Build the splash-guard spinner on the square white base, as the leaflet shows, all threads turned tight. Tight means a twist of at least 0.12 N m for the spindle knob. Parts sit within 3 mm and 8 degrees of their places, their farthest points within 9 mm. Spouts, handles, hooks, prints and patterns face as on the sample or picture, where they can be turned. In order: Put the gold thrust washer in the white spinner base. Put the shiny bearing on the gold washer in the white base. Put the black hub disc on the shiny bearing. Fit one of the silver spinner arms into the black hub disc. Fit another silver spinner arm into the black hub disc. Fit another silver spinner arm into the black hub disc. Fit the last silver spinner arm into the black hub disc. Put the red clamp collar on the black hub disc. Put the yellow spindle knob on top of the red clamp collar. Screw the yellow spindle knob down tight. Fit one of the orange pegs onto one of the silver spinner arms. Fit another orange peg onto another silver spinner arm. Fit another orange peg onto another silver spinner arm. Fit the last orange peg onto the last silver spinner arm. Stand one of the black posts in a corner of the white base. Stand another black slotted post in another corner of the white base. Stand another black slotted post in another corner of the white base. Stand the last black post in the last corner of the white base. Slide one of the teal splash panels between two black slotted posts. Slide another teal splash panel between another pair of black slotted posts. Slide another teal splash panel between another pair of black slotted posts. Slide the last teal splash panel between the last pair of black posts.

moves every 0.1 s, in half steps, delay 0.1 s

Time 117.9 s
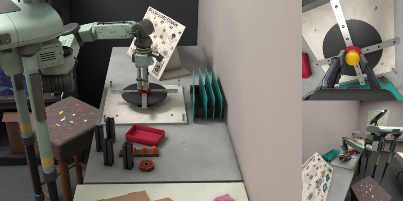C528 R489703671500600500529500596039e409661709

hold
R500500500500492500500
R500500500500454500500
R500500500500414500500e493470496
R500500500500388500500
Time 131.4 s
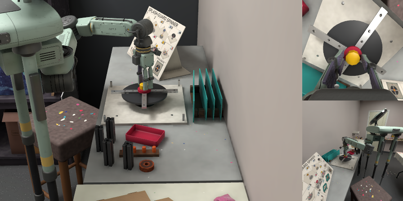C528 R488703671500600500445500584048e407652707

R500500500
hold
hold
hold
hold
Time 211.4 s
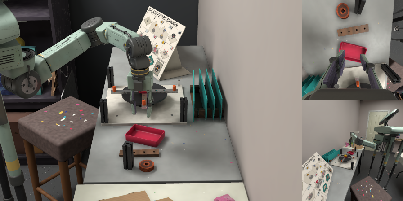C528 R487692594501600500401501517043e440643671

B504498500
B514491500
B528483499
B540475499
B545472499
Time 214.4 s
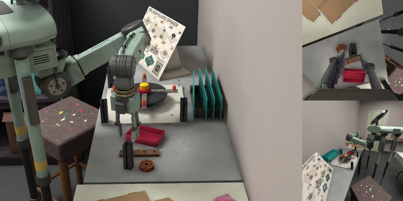C528 R476694557501600500406501533043e483639647

hold
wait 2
R500514500
R500530500
R498548501
R500556500
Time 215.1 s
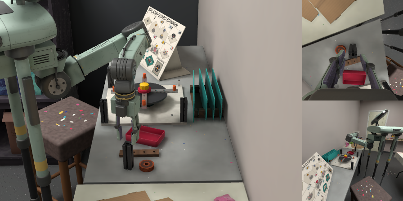C528 R476699557500600500406500533043e484642647

R499548498e506516498
R500530500500500500460
R500516500500500500460
R500508500500500500460
R500502500500500500461
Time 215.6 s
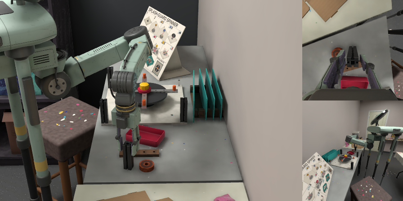C528 R476708557500600500406500533038e485645647

hold
hold
hold
hold
hold
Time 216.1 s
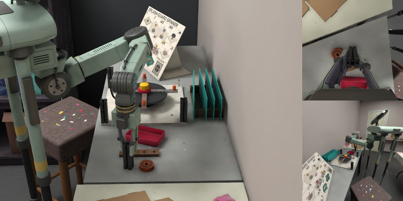C528 R476708557500600500406500533027e485645647

hold
R500500500
R498500501
hold
hold
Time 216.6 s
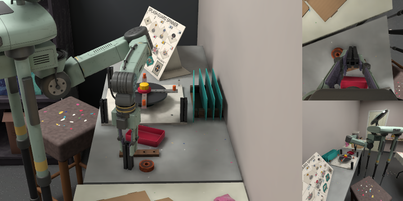C528 R475708557500600500406500533027e485645647

hold
R500484500
R502466506
R511450528500498500500
R520446555500496500500
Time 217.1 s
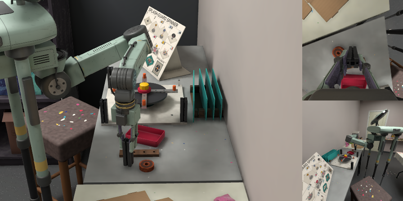C528 R476703558500600500406500533027e484644647

R529454581500494500500e453494582
R534470597500494500500e444504593
R536480604501494502500e439514592
R538484606502494501500
R537484604502492499500
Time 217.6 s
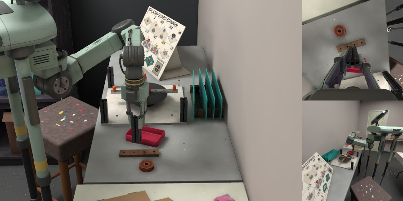C528 R484694583500600499404500528027e469646671

R538482606502492499500
R537482604502494499500e424496563
R537482604502494499500e417478555
R537482604502494499500e425486546
R537482602500494500500e429484537
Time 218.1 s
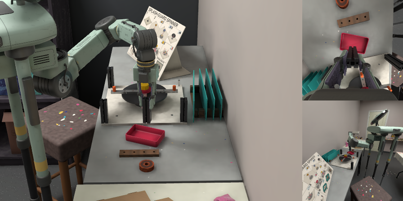C528 R493690608500600500403500522027e453647685

R539482603500494500500e431480530
R537482604502492499500e442486523
R537482604502492499500e456502520
R538482606502494499500e463502516
R537482602502494499500e461478508
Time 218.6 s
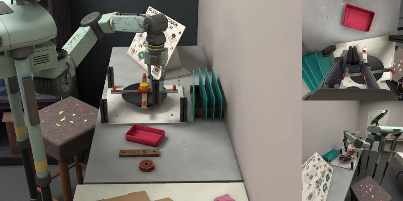C528 R502685635500600499401500517027e437644693

R537482604502492499500e464470503
R537482604502492499500e478484502
R538482606501494498500e489504505
R537482604501494498500e499504502
R537482604502494499500e506500498
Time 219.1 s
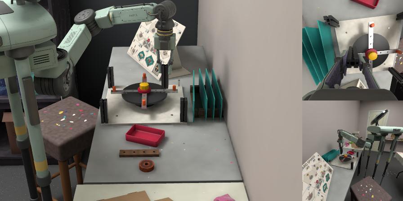C528 R511680663500600500401500511027e430642694

R539482601502494499500e513498495
R539482603502494499500e523498492
R537482604502492499500e526496489
R537484604502492499500e533494485
R539494603502492499500e539498484
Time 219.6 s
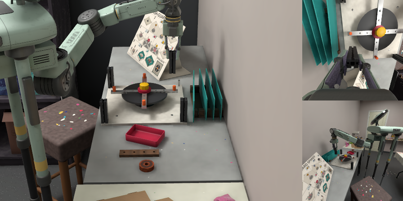C528 R520676690500600499400500505027e434642693

R540510599502492499500e543508483
R531544579e529522492
R523576556
R514586531
R509576510
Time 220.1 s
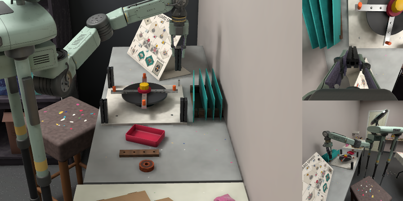C528 R527686711499600499400499500027e442646691

R502554501
R502534499
hold
R501504498
hold
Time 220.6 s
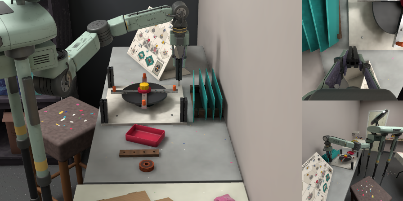C528 R528696711500600500400500500027e442653693

hold
R502506499
R502510499499498498500e494496502
R502514499e497502503
R500512500e497504503
R500520500
